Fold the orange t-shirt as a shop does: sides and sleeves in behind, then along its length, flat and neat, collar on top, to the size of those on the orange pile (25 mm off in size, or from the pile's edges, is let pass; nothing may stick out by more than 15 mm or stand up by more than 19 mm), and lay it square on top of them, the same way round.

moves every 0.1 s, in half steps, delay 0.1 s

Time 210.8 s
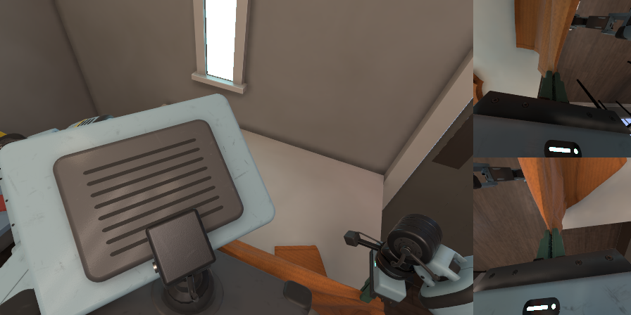C545 R576661296494599485539516590004e620628242 L439659355493599485461483409003e367621358

hold
hold
hold
R500500500
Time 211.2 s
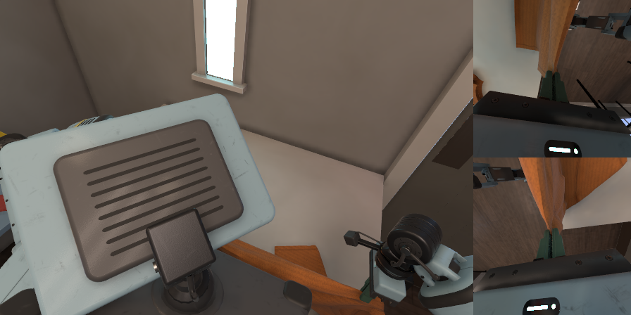C545 R576661296494599485539516590004e620628242 L439659355493599485461483409003e367621358

hold
hold
hold
hold
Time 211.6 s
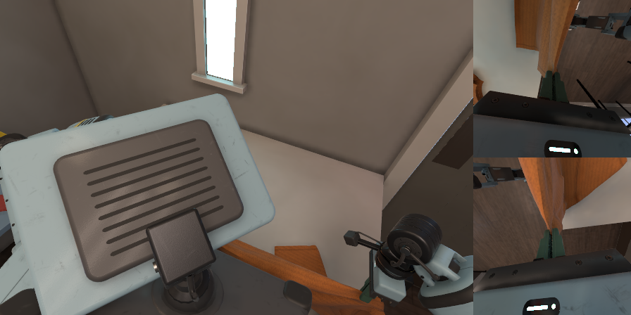C545 R576661296494599485539516590004e620628242 L439659355493599485461483409003e367621358

hold
hold
R502506501 L499506502
R502512504 L500512504
R504516505497500501500 L500518504
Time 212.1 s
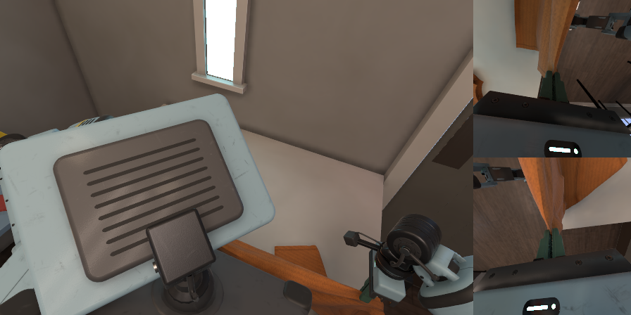C545 R576661296494599485539516590004e620629242 L439660356493599485461483409003e367621358

R505518507 L502520505
R506522510 L502522508
R507524511 L503524511499500502500
R510526515499498502500 L504526514
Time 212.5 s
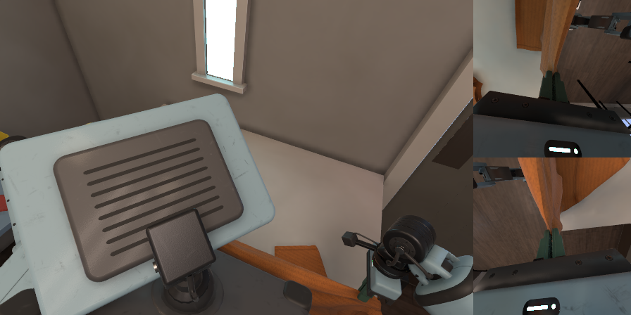C545 R577666298493598484539517590004e620630243 L439665357493599484461483409003e367623358

R510526519 L506528517497500501500
R509524524497500501500 L510526522
R512522528496500500500 L510522527497500501500
R514520528496500502500e499502522 L511520529496500502500
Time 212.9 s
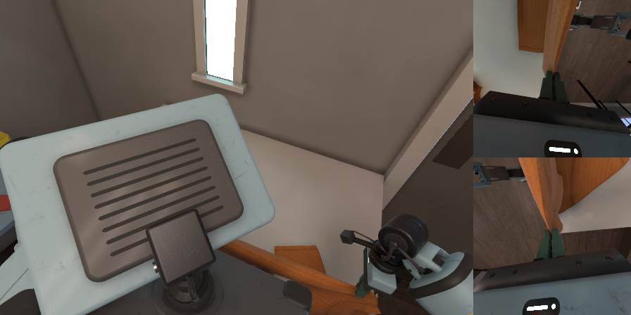C545 R580672303493598482539519590004e620632245 L441671361492598483461481410003e369626359

R513520530496500502500 L514520528496500502500
R514520528497500501500 L514522528496500502500
R512522528497500501500 L512524528497500501500
R511524525496500502500 L510526522495500502500
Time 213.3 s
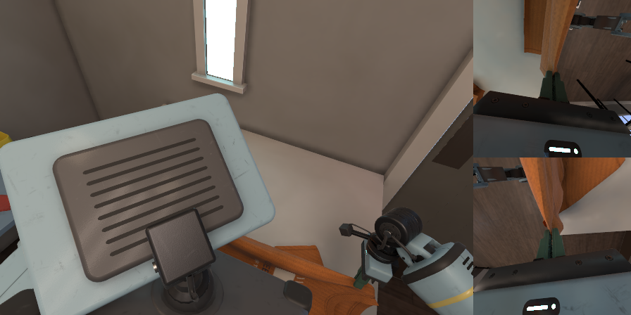C545 R582676309491597479538522590004e619633250 L443676368491597480462477410003e373627363

R509528521495500502500 L510528519495500502500
R510530519495500502500 L508530518495500502500e517504510
R508530518495500502500 L508530518496500502500
R506532517495500502500 L507530516496500502500
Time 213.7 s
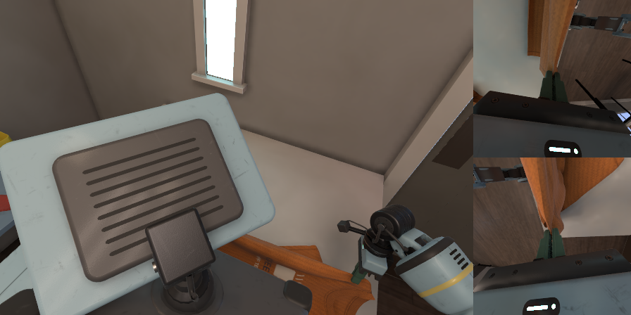C545 R584682314490596476538527589004e619636255 L445682372489596475462473411003e376629365

R506534517495500502500 L507534516494500503500
R506534517494500503500 L507534516495500502500
R508532518495500504500 L509532517495500502500
R508530518496500502500 L508530518495500502500
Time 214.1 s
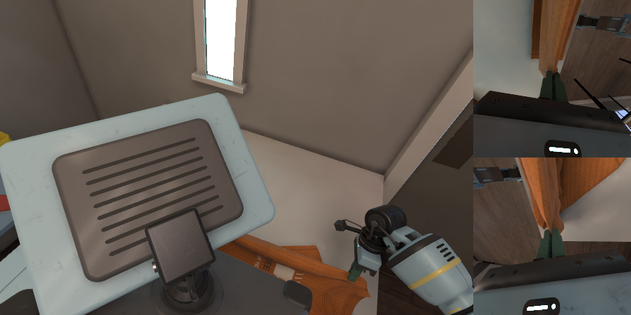C545 R586690318488595471537531587004e618639260 L447689376488595472462469413003e380632367

R508530518495500502500 L508528518496500502500
R509528521495500502500 L510526519496500502500
R510524522 L510524522
R511522525497500501500 L513522526497500501500
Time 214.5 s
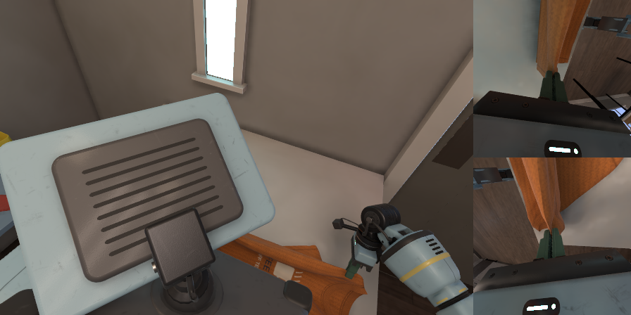C545 R588696322486594468537535586004e616642265 L449695380486594468463465414003e385635369

R510522527 L512522528
R511520529 L511522529499500502500
R513520530 L513520530e528502511
R513520530499500502500e490502529 L515518529
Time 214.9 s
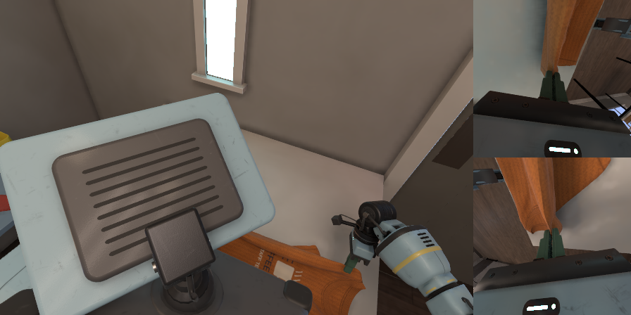C545 R590701328486593467537536586004e614644270 L452700386485593467463464414003e390637371

R513520530497500501500 L515516529498500499500
R513516533 L513518530
R513520530 L513520530499500502500
R512522528499500502500 L514522528
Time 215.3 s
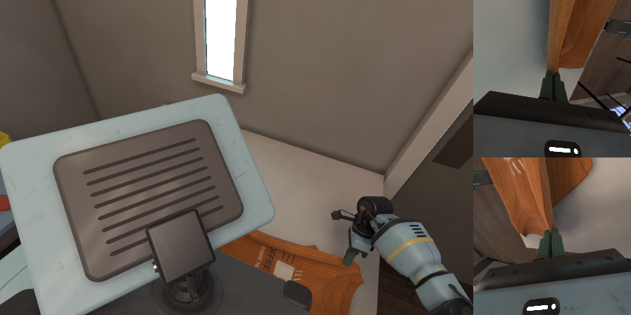C545 R593705335486593466537537585004e612645277 L454704393486593466463463415003e396638374

R512522528 L515524527
R512522528501500498500 L512524528503500499500
R512524528505500496500 L512524528504500498500
R512526528506500497500 L513526526505500496500
